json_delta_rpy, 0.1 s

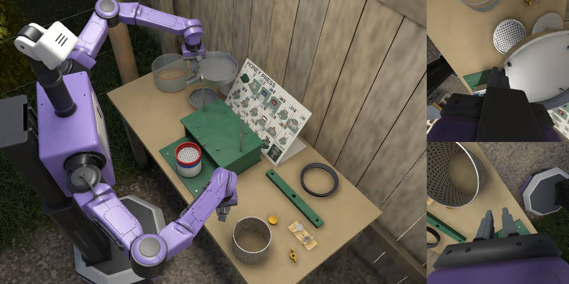R 466 -315 177, 0 1 -100, -99 16 0, 22. L 551 343 265, -2 0 -100, 98 -18 -2, 5. Base. Camera 272 -870 1394, 17 57 -80, 95 -30 -1

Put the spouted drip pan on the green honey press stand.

{"right": {"position": {"x": 2.8, "y": -19.8, "z": 1.7}, "rotation": {"roll": -0.1, "pitch": 0.3, "yaw": -0.6}}, "left": {"position": {"x": 15.4, "y": -16.5, "z": 9.7}, "grip": 0.00}}
